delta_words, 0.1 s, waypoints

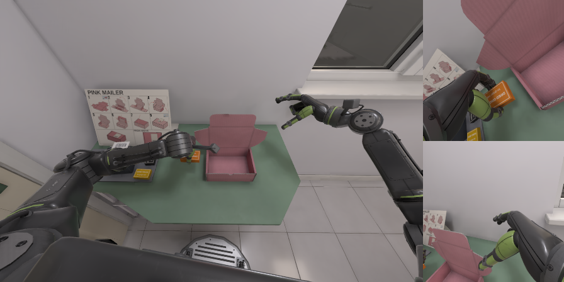R 269 335 436, -76 61 22, 0 -34 94, 96, tips 15 -12 123, 24 106 124, 6 106 125, -10 40 66, -21 39 60. L -92 497 354, -11 99 1, -2 0 -100, 45, tips 15 -15 124, 24 -75 126, 7 -75 125, -10 -43 56, -22 -42 51. Base. Head 9 49. Camera 1403, 0 75 66, 100 0 0

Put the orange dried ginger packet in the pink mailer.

R right 0t500500500i500500500m500500500r500500501l500500500 L right 125 down 11 away 6 cw 2 close 15t501486498i499508499m500505499r500501501l500500500 B500500500 E499500
